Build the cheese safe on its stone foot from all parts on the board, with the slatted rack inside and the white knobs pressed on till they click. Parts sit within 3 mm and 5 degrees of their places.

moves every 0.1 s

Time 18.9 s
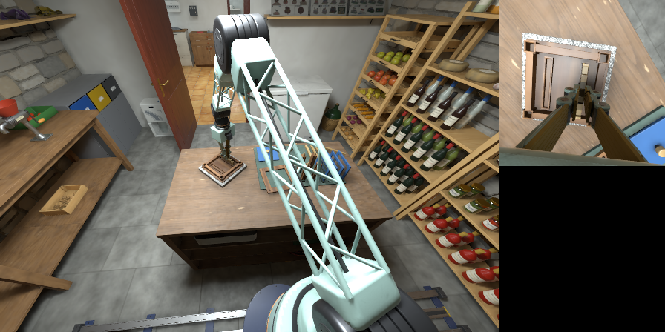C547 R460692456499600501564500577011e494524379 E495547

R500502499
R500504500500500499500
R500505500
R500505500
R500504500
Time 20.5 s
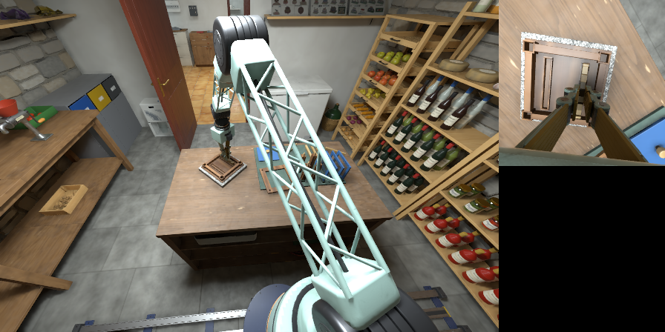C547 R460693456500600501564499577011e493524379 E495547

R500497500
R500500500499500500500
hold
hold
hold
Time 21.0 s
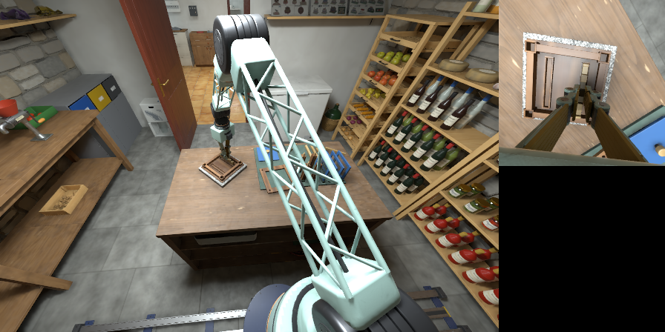C547 R460692455500600500564500577011e493524379 E495547

R500501500499500498500
R500502501498500497500
R500504501498500497500
R501504500
R500504500
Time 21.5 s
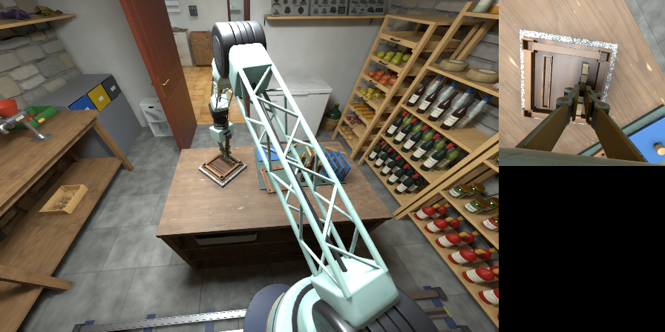C547 R460694456503600498564500577011e492527380 E495547

R500504500
R500505500
R500505500
R500506500
R500505500
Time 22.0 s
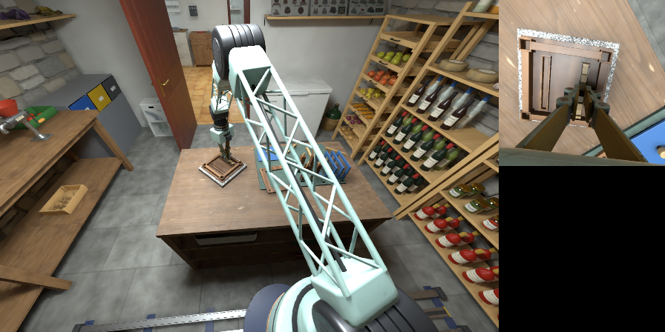C547 R460696456503600498564500577011e491528381 E495547

R500500500
hold
hold
hold
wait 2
R500500500500500500510
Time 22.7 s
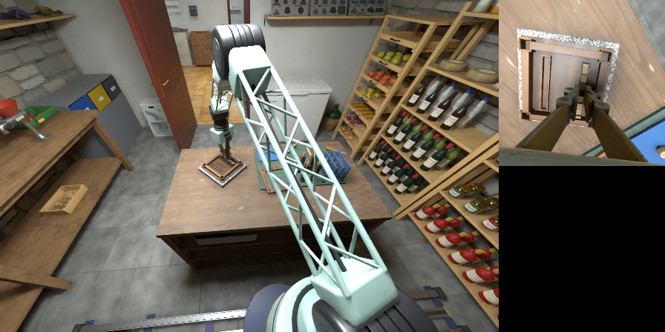C547 R460696456503600498564500577011e491528381 E495547

R500500500500500500509
hold
hold
hold
hold
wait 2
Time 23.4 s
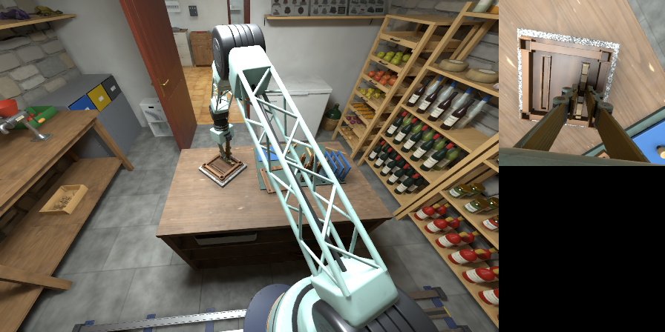C547 R460696456503600498564500577020e491528381 E495547

R501485500
R504471502500498500506
R518464506500493500500
R533471511499488500500
R545482514499484501500
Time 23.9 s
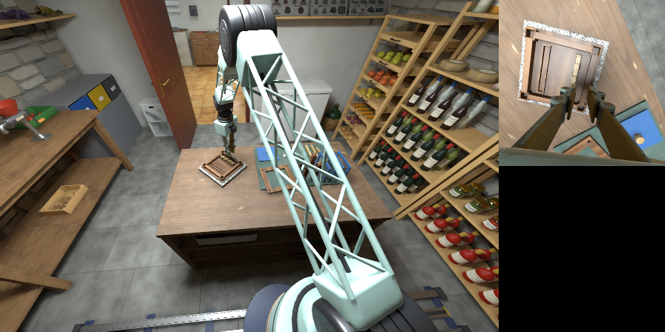C547 R469682459503600499553500585026e497520378 E495547

R549490515499482501500
R550497516499482501500
R550500516500482500500
R550500515500482500500
R549502516500482500500
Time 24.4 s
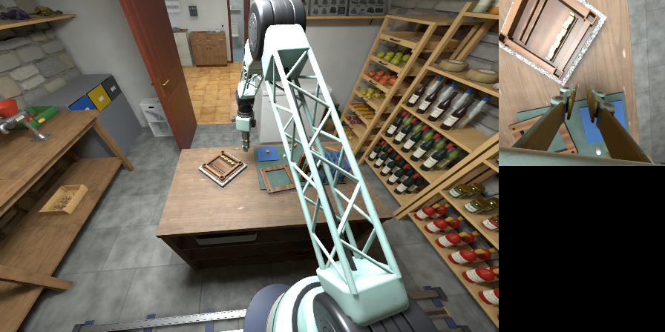C547 R496681467501600498522501598026e515517383 E495547

R549504517500482499500
R549505515500482499500
R549506515501482500500
R550507516501482500500
R549507516501482500500
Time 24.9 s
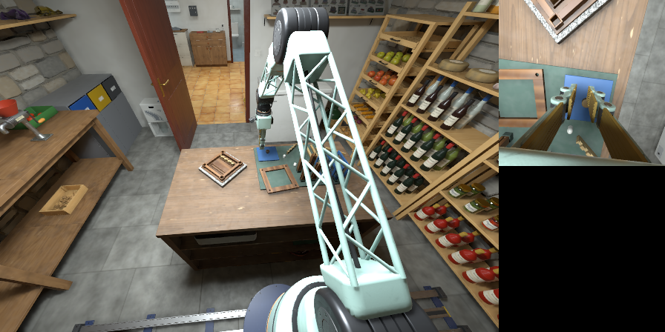C547 R522684476500600498488502599026e531521389 E495547

R549507515501482499500
R549507515501482499500
R549507515501483500500
R549507515501483500500
R550507516501482500500
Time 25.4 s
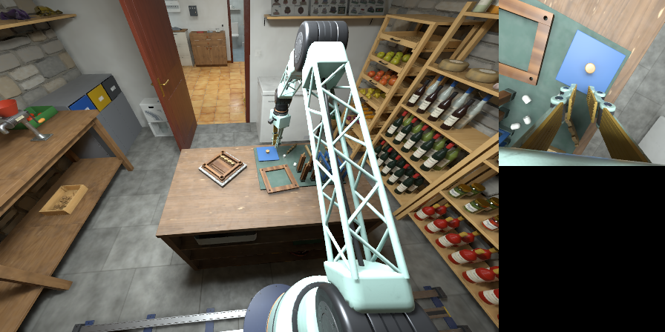C547 R546687483500600499459501591026e548528393 E495547

R549507516501482499500
R549508516501482499500
R548507516501482500500
R547506515501483500500
R540506513502486499500
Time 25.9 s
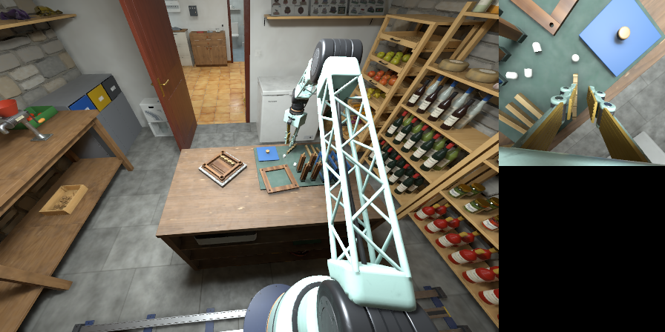C547 R574691493499600499429500571026e564538397 E495547

R530504509502489499500
R516502505
hold
R499500500501500499500
hold
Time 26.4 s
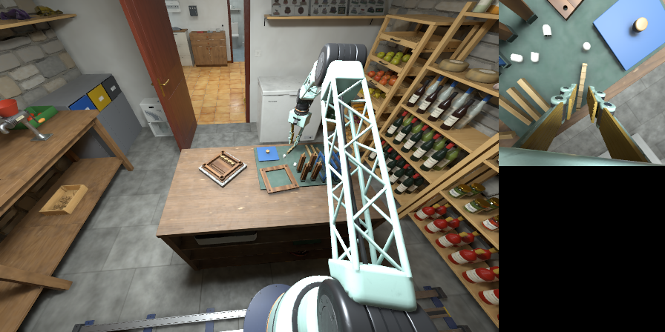C547 R580692495499600500424500565026e569541398 E495547

hold
R500513499
R500526499
R500532500
R500524500
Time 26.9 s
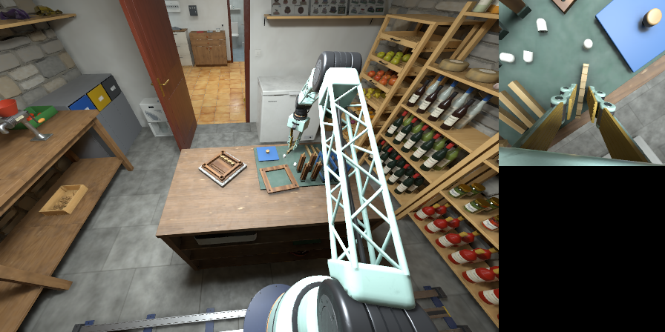C547 R580702494500600500424500565026e569546400 E495547

R500511500
R500504500
hold
R500500500500500499474
hold
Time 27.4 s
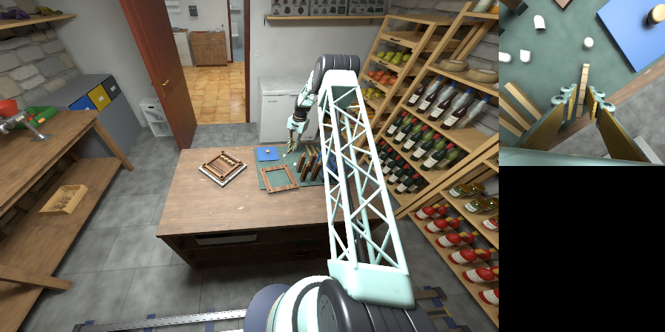C547 R580704494500600500424500565025e569548401 E495547

hold
hold
hold
hold
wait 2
R500484500
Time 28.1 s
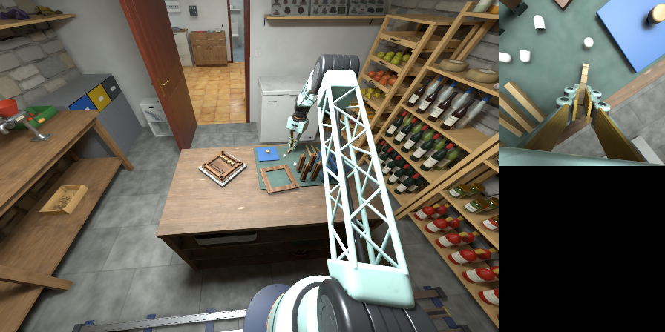C547 R580704494501600500424500565011e569548401 E495547

R498468499500501500500
R488457494500504500500
R475460490499508500500
R462469485498512500500
R455478482498515500500
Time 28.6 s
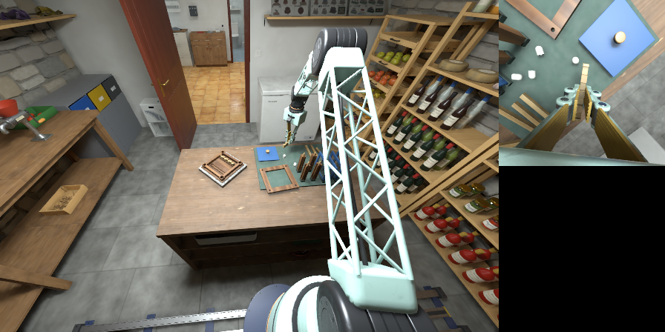C547 R568685489501600501434500575011e563531395 E495547

R451486480499516500500
R450488479499516501500
R449491479499516501500
R449494479498516501500
R449495479498517501500
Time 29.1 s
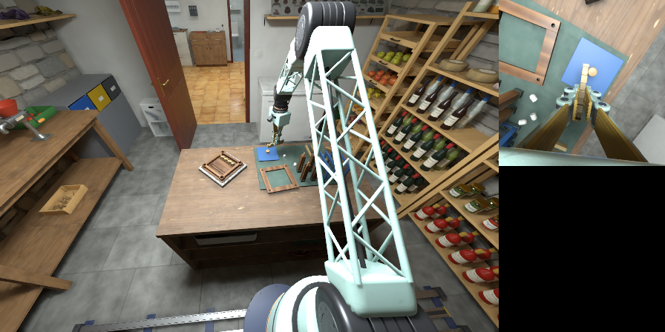C547 R541680478501600501460499591011e546519389 E495547

R449495479498517501500
R449496479499516501500
R449497479499516501500
R449498479499517501500
R449497480499517501500
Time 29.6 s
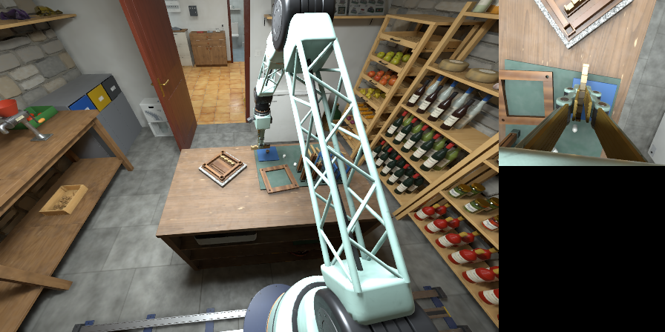C547 R517678468501600501487499599011e530512383 E495547

R449498479499516501500
R449499479499516501500
R449501479499517501500
R449500479499517501500
R449500479500516501500
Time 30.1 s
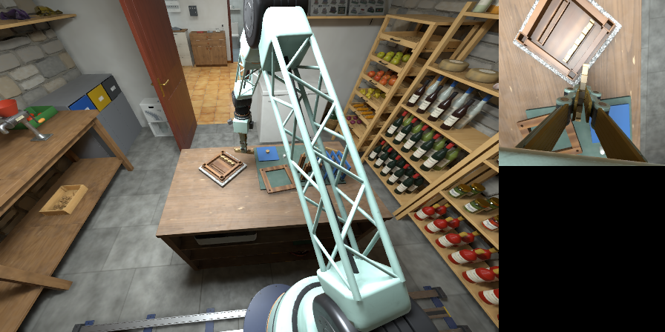C547 R487677456501600500521500598011e512509377 E495547

R449502479500516501500
R449504479499516501500
R450505480499516502500
R450507480500517502500
R450510480500516501500
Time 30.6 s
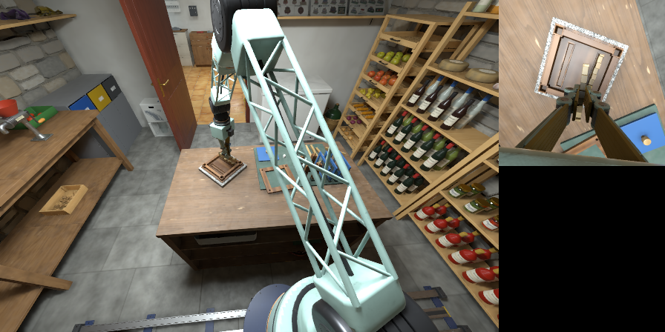C547 R460680444501600500550499586011e495510371 E495547

R453518481500515501500
R459525484499513501500
R475529489500508502500
R489528495500503502500
R499518499500501502500
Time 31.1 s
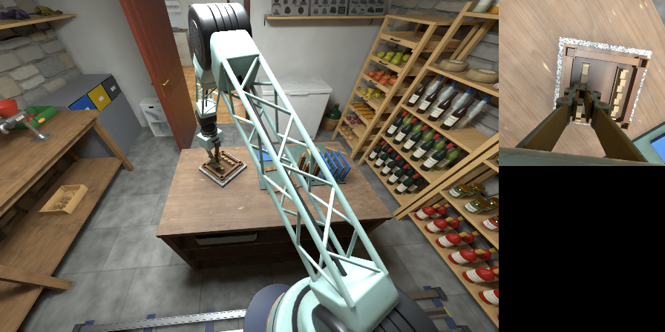C547 R445693438501600500564500577011e482519371 E495547

R501506501
hold
hold
hold
R501502500
R501504500
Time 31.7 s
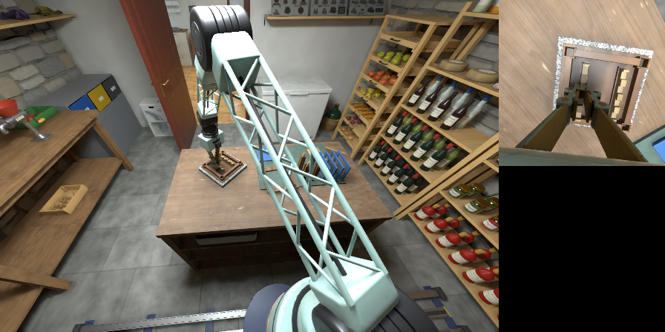C547 R445694438500600500564500577011e483520372 E495547

R500505500501500500500
R500504500
R500504500
R500504500
R500504499
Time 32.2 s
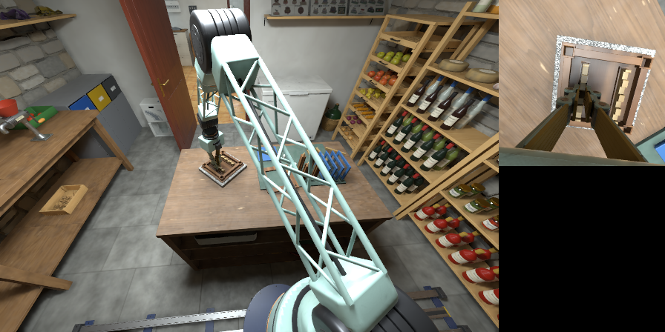C547 R446696438500600500564500577011e482521372 E495547

R500505500
R500506500
R501507500
R501506499
hold
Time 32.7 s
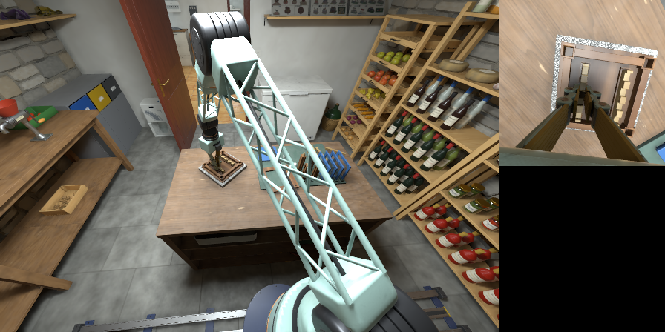C547 R445698438500600500564500577011e482522373 E495547

hold
hold
R500500500500500500500
hold
hold
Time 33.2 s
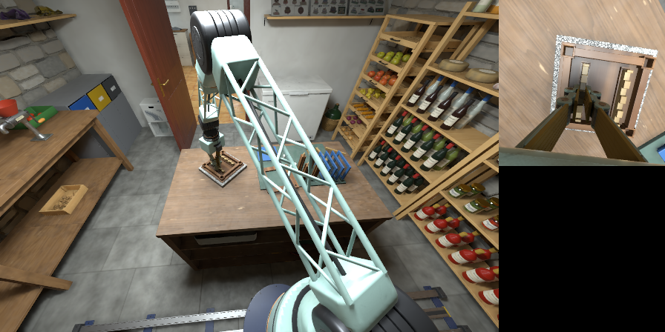C547 R445698438499600502564500577011e482521372 E495547

hold
R500500500500500500510
R500500500500500500509
hold
hold
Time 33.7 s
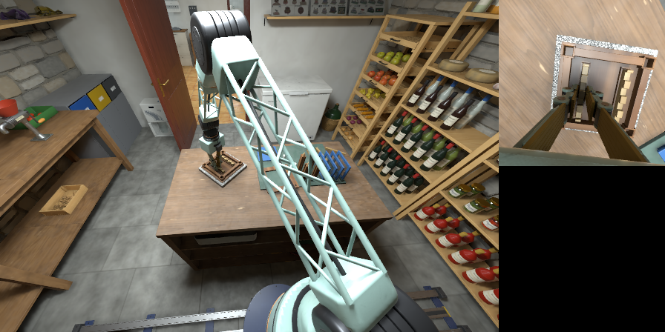C547 R445698438499600501564500577020e482522373 E495547

hold
hold
R500484500499500499500
R503468501499500499510
R517461505499502499500
R533468509499505499500
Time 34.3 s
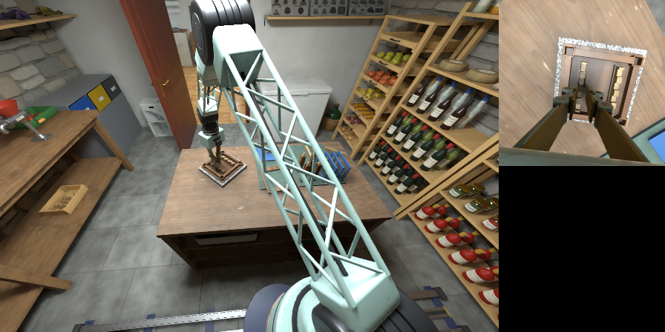C547 R448688439500600501565499576023e485515370 E495547

R545479514499506500500
R552487514500507500500
R555495515500507500500
R555499516499507499500
R555500516499507499500
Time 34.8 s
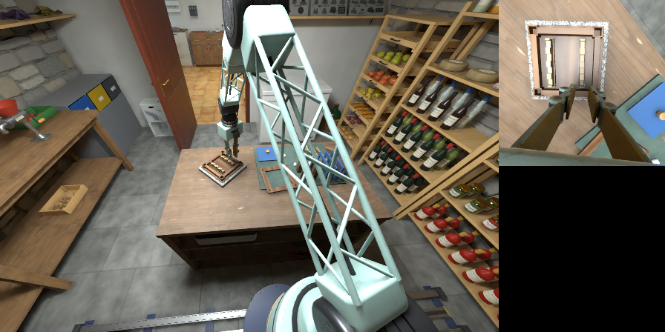C547 R475681447499600500574500568030e503508374 E495547

R555502516500508499500
R555503515500508499500
R555503515500507499500
R554505516500507499500
R554505515501507499500
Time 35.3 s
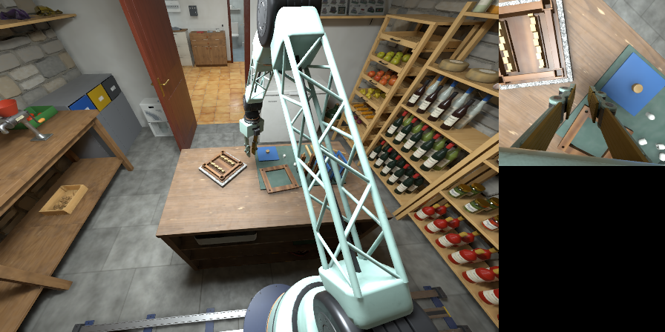C547 R504683455499600499582501557030e522509380 E495547

R554505515501507498500
R554506515500508498500
R554507516500508499500
R554507516501507499500
R554506516501507499500
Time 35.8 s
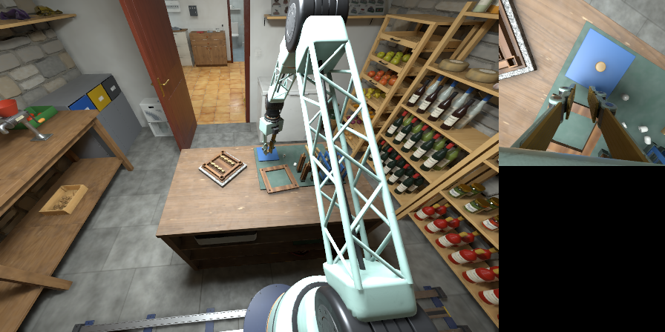C547 R530686463499600499589501546030e540514385 E495547

R554506516501507499500
R554508515501507499500
R554507515501507498500
R554506516501507498500
R554507516501507499500
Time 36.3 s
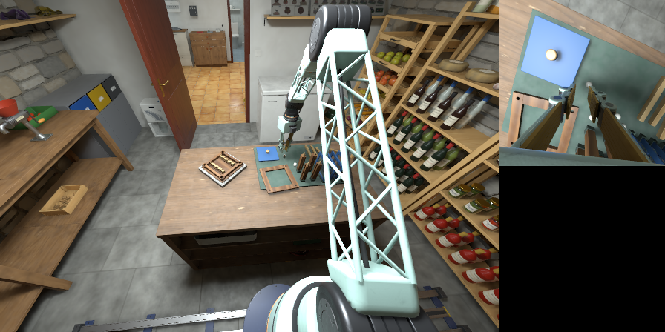C547 R562689472499600499594501533030e559521390 E495547

R554507515501508499500
R554506516501508499500
R554507516501507499500
R554507516501507498500
R553507515501507498500
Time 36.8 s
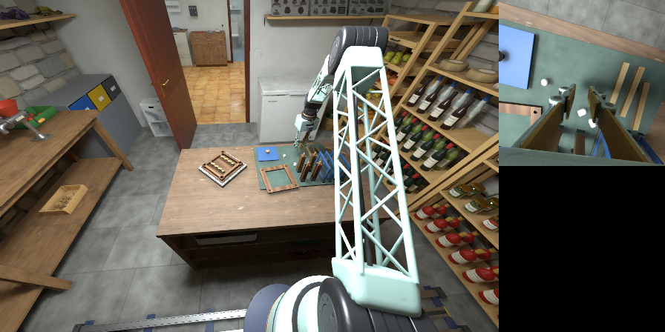C547 R591693481499600499598501520030e577532393 E495547

R551507515501507499500
R544506513501506499500
R534504510502505499500
R518503505
hold
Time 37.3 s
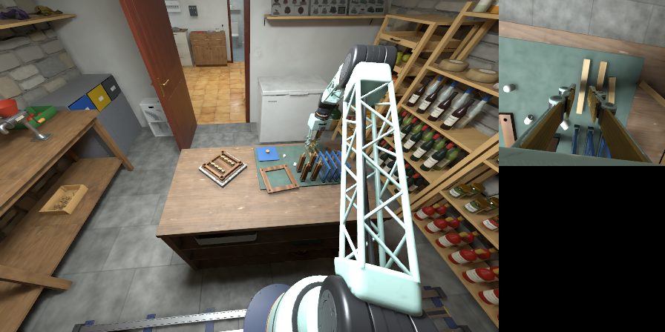C547 R611695486498600499599502510030e589541394 E495547

R499500500501500498500
hold
hold
R500512501
R500523501
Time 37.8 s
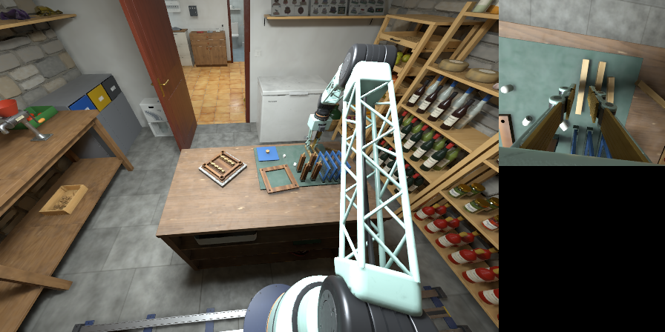C547 R611696486500600500600500510030e588542395 E495547

R500527500
R500521499
R500510500
hold
hold
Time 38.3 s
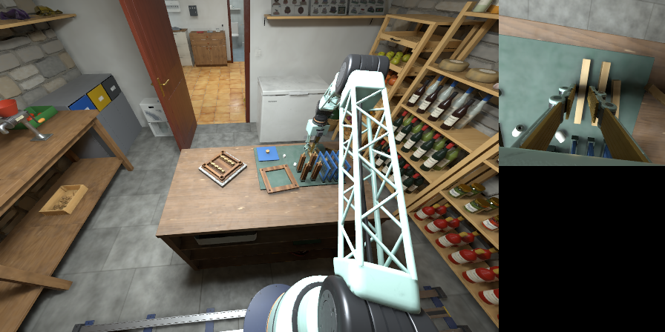C547 R611706486500600500600500510030e589548397 E495547

R500499500500500500470
hold
hold
hold
hold
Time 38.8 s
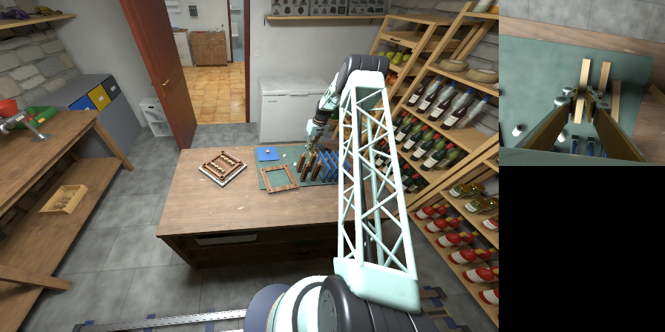C547 R611706487500600500600500510016e589548397 E495547

hold
hold
hold
R498484499
R493469498500501500500
R478462493500503500500
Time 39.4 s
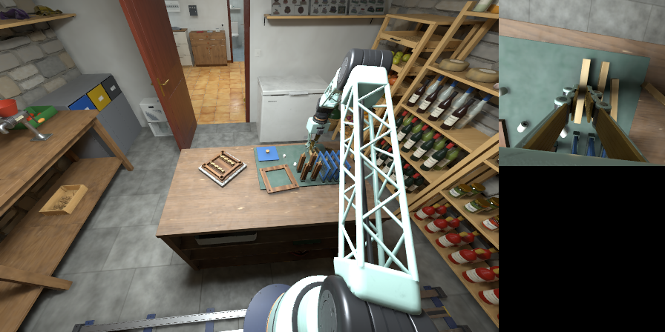C547 R610699486500600501600500509015e588542395 E495547

R463468489499505500500
R453476485498507500500
R450480484498508500500
R448486484498508500500
R447488483498508501500
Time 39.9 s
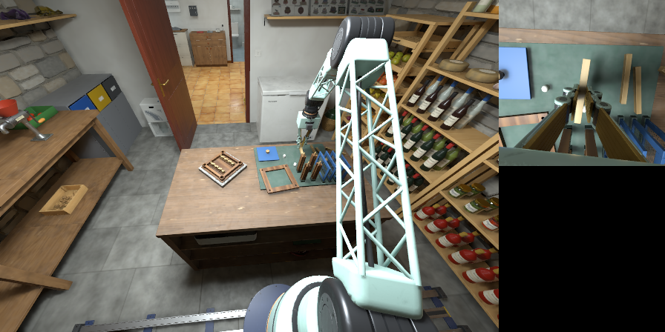C547 R587687478501600501600499497015e573524390 E495547

R447490484499508501500
R447492484499508501500
R446493483498508501500
R446493483498508501500
R447494483499508502500
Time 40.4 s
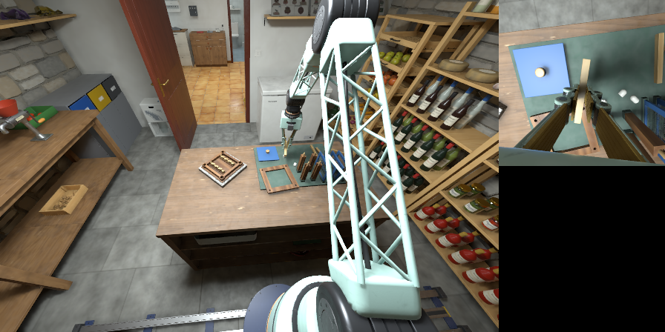C547 R558682469502600501598499481015e555514386 E495547

R446495484499508502500
R446495484499508501500
R446495483499508501500
R447496483499508501500
R447496483499508501500
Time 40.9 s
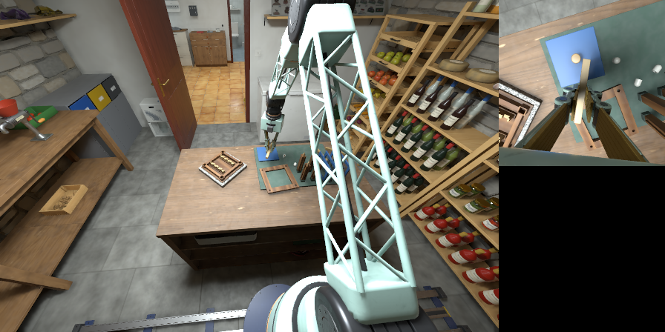C547 R530680460501600501594499467015e537508381 E495547

R447497484499508501500
R447498483499508501500
R446499483499508502500
R446500484499508502500
R447501484499508501500
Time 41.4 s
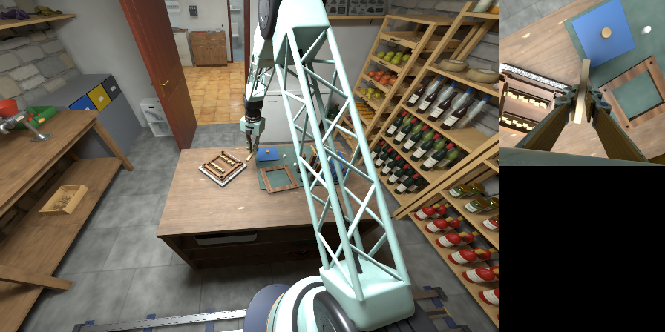C547 R504679452501600500589499454015e519505376 E495547

R447501483500508501500
R446503483500508501500
R447506483500507501500
R449512484500507501500
R453518485500507502500
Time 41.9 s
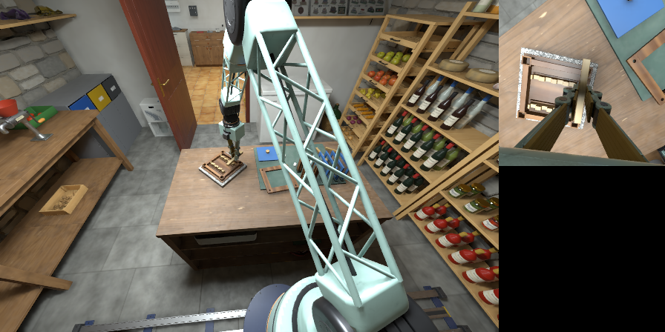C547 R473681442502600500580499440015e501507371 E495547

R465523489500505502500
R480524494500503502500
R492515498
R499505500
R501499501500500501500
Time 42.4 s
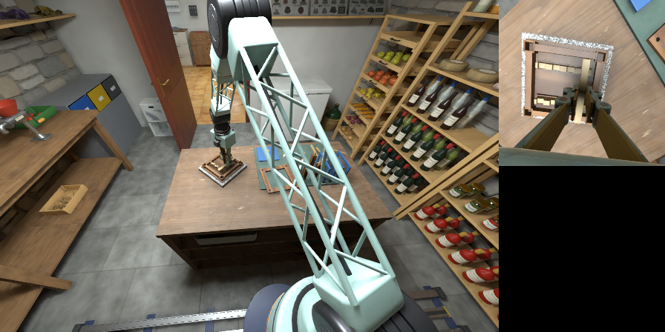C547 R463690439500600500577500436015e493513373 E495547

hold
hold
R500502500
R500504500
R500506500
